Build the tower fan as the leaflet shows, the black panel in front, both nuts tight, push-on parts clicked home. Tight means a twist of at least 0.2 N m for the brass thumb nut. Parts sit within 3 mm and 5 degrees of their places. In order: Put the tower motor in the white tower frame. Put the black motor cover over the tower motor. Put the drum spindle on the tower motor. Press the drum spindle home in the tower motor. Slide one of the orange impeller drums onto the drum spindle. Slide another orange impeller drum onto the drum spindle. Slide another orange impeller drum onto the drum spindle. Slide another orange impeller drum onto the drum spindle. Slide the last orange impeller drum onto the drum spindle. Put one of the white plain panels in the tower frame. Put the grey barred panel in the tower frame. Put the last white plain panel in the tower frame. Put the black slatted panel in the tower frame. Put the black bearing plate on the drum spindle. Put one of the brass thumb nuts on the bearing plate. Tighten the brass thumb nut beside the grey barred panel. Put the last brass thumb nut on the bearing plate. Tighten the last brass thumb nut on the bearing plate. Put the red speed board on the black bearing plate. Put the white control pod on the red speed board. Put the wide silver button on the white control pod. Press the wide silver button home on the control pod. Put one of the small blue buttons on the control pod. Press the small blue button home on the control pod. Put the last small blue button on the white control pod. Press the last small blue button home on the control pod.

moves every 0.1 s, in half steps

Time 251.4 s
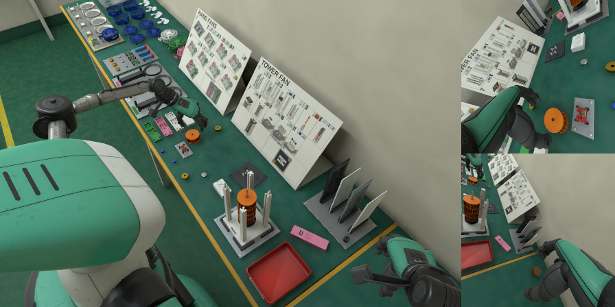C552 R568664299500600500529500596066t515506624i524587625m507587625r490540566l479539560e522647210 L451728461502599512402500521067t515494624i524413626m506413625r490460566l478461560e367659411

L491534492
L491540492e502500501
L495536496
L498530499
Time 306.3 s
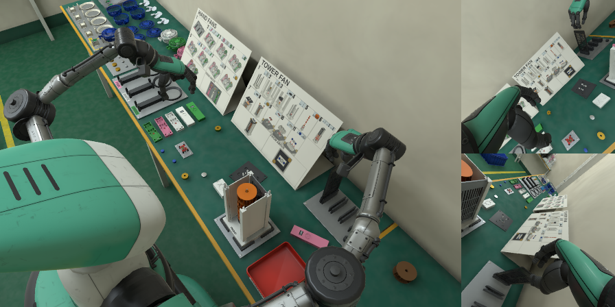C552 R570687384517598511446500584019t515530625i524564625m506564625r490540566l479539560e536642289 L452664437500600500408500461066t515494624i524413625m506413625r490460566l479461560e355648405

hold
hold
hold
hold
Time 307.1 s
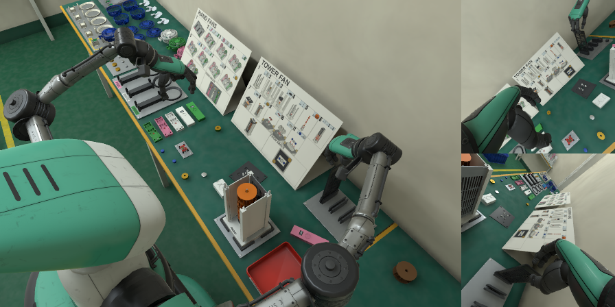C552 R571694386517598509446501584019t515530625i524564625m506564625r490540566l479539560e535645291 L452663436500600500408500461066t515494624i524413625m506413625r490460566l479461560e355647405

R500520500
hold
R498500499
hold
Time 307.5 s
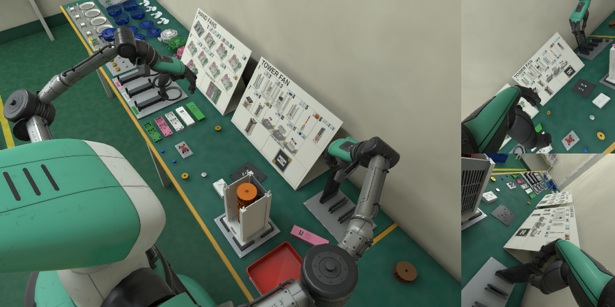C552 R571696386517598510446501584019t515530625i524564625m506564625r490540566l479539560e535646291 L452663436500600500408500461066t515494624i524413625m506413625r490460566l479461560e355647405

R500500500
Rt500503500i499497500m500497500
Rt500506500i499495500m500495500
Ri500495500m500495500
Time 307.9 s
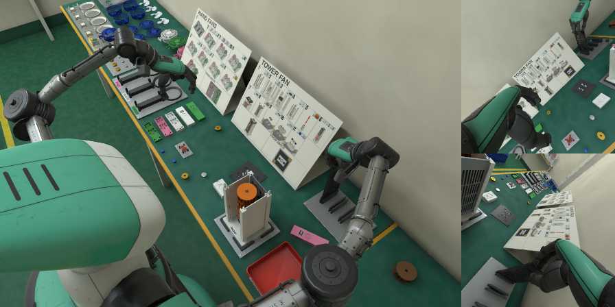C552 R571696386517598509446501584012t515533625i523560625m506561625r490540566l479539560e535647291 L452663436500600500408500461066t515494624i524413625m506413625r490460566l479461560e355647405

Rt500505500i500495500m500495500
Rt500505500i500495500m500495500
Rt499505500i500495500m500495500
Rt499505500i500495500m500495500
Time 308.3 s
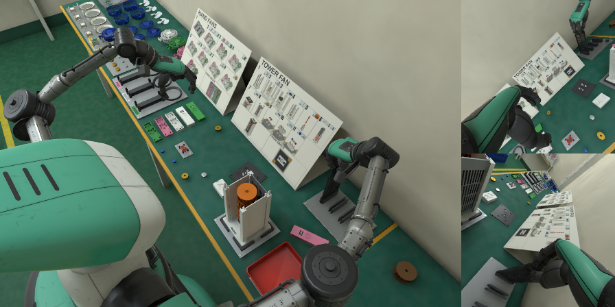C552 R571696386517598509446501584002t515538625i524555626m506555626r490540566l479539560e535647291 L452663436500600500408500461066t515494624i524413625m506413625r490460566l479461560e355647405

Rt500502499i500498499m500499499
Rt501510496i499496498m500497497r500500499l500500499
Rt502517493i498494497m500494496r500500497l500500497
Rt502520491i498491496m499491495
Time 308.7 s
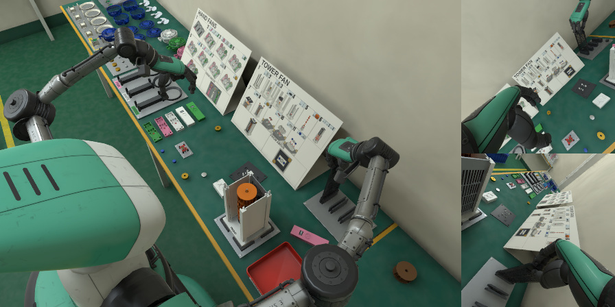C552 R571696386517598509446501584000t515540624i524554625m507555625r490540564l479539558e535647291 L452663436500600500408500461066t515494624i524413625m506413625r490460566l479461560e355647405

Rt502519492m499491496r500500497l501501497
Rr500500497
Rr500500497l501501498
Rr500500497l500500498
Rt503518493l500500498
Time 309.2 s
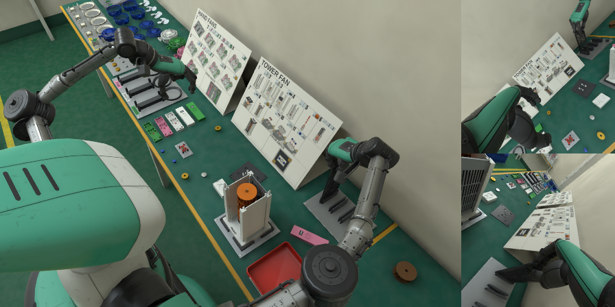C552 R571696386517598510446501584000t515540624i524554625m506554625r490540560l479540554e535647291 L452663436500600500408500461066t515494624i524413625m506413625r490460566l479461560e355647405

hold
hold
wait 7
R500474500
R498446499500500497500
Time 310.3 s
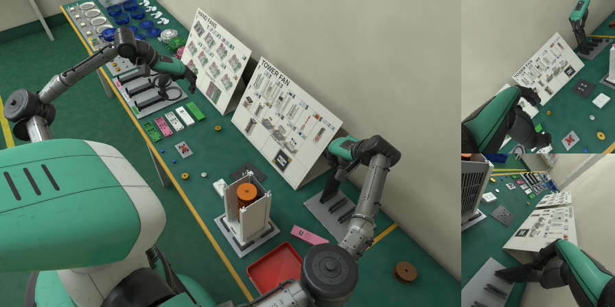C552 R571693386517598510447501585000t516540624i524554625m506554625r490540559l479540553e535646291 L452663436500600500408500461066t515494624i524413625m506413625r490460566l479461560e355647405

R490424494e502458488
R479414487e503450479
R472406481e505450473
R464404477e503450466
